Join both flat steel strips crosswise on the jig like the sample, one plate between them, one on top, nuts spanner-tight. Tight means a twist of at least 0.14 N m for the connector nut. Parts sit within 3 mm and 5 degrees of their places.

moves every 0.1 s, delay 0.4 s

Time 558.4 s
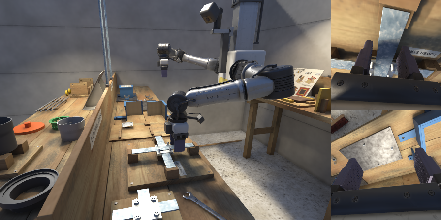C517 R500534569500600500500500400094e528500645 L513585404499600500523500403046e593520396

L466489540
L464497543e456484516
L465502543
L465503543
L465505543501501500500
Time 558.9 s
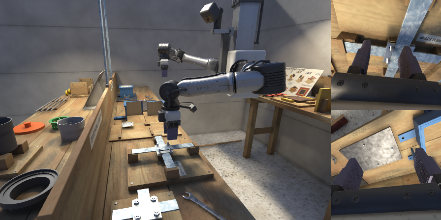C517 R499534569500600500500500400094e528500645 L503575416499600500523500403061e582515399

L464504543
L464504543
L464504543e460497533
L465504543e460497537
L465504543
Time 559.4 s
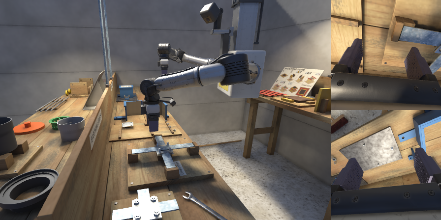C517 R500534569500600500500500400094e528500645 L483577440500600500522500402078e557511412

L465504543500501500500
L465504543
L466505541
L469507537
L478508527
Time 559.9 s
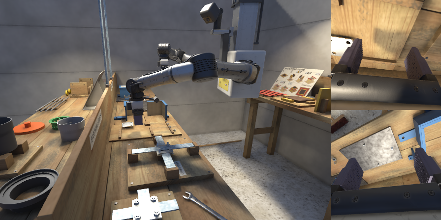C517 R500534569500600500500500400094e528500645 L463579464500600500522500402078e535512432

L487508516
L494505506
hold
hold
hold
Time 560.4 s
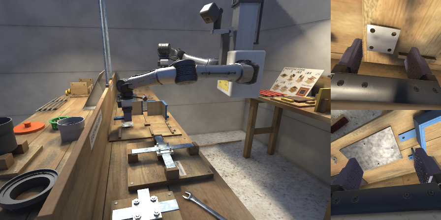C517 R499534569500600500500500400094e528500645 L449583481500600500521500402078e523518453

L500509500e500500502
L500519500
L501521500
L501517500500499500500
L500509499
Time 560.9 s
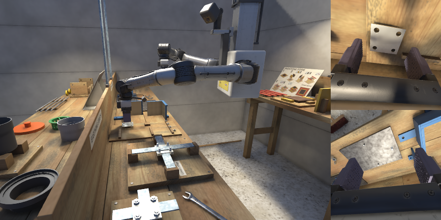C517 R500534569500600500500500400094e528500645 L448585482500600500521500402078e523518454

hold
hold
L500500500500500500460
L500500500500500500460
L500500500500500500460
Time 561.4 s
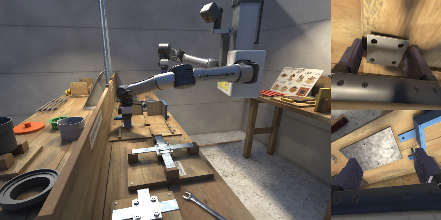C517 R500534569500600500500500400094e528500645 L448592481500600500522500402078e522522455

hold
L500500500500500500460
L500500500500500500460
L500500500500500500490
L500500500500500500490
L500500500500500500490
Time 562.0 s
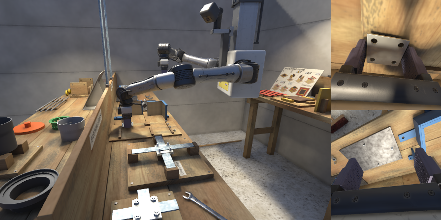C517 R500534569500600500500500400094e528500645 L448592481500600500522500402062e522522455

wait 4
L502489497
L506478492
L514474476
L524477461
L530484452e529483452
L532492450e531487455
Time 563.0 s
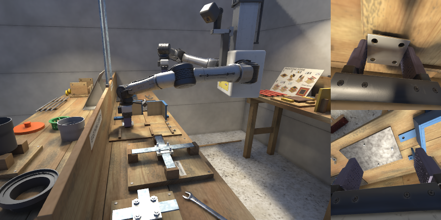C517 R500534569500600500500500400094e528500645 L450587480500600500522500402061e523519452

L532495450e533494457
L531496451e534496461
L532497450e535498464
L532497449e538499466
L532496450e539501469
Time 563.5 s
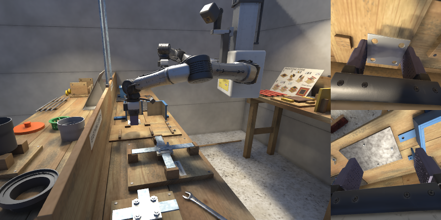C517 R500534569500600500500500400094e528500645 L465580455500600500522500402061e539512427

L531496450e540502472
L531497450e540504475
L532497450e539505478
L531498451e536505482
L528500455
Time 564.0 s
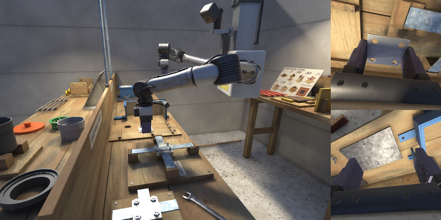C517 R500534569500600500500500400094e528500645 L483578427500600500522500402061e561512409

L521503467
L513505480
L505504491
hold
hold
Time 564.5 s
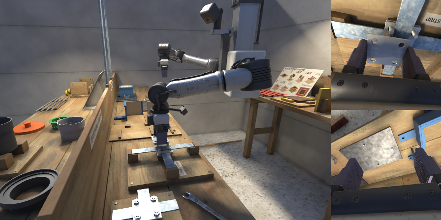C517 R500534569500600500500500400094e528500645 L499577403500600501522501402061e579515400

hold
L500500500
L500502500
L499504500
L499505500
L500505500
L500505500
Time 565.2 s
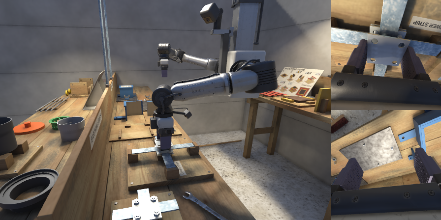C517 R500534569500600500500500400094e528500645 L500579401500600500522500402061e580516400

L500505500
L500506500
L500504500
L500503500500499500513
L500502500
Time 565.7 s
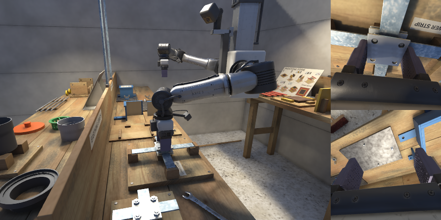C517 R500534569500600500500500400094e528500645 L500581401500600500522500402061e580517400

L500501500500500500500
hold
L500500500
hold
hold
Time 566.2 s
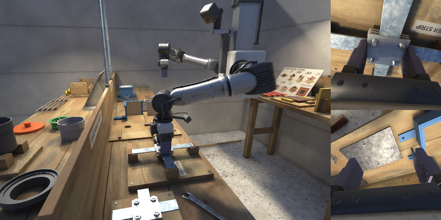C517 R500534569500600500500500400094e528500645 L500583401500600500523500403064e579517400

hold
L500488504
L501478511500498500460
L502478529500495500460
L503485547500493500460e498493501
L503494558500491500500e493492503
L503502561500491500500
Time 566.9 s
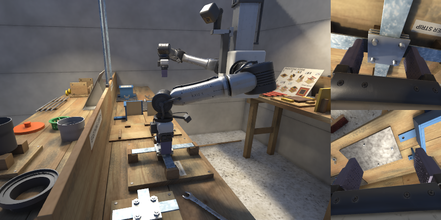C517 R500534569500600500500500400094e528500645 L500580402500600500523500403074e580516400

L504507561501491500460
L504508561501490500465
L504508561501490500500e473493513
L504508561501491499500
L504507560500491499500
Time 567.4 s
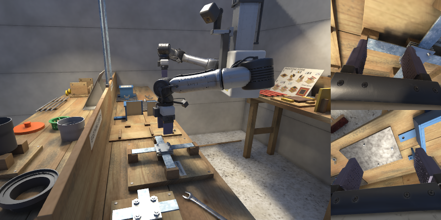C517 R500534569500600500500500400094e528500645 L502576430500600499537500407054e576513402

L504508560500491500500
L504508559501491500500e465495524
L504510554501491500500e466496526
L502510539500493500500
L502510524500496500500
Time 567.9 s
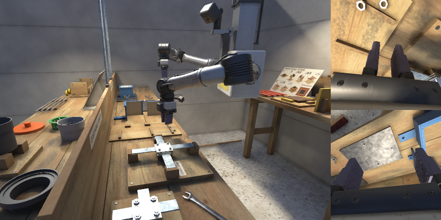C517 R500534569500600500500500400094e528500645 L504580463500600499553499415024e558511411

L501505511
hold
hold
hold
L500508500501501500500
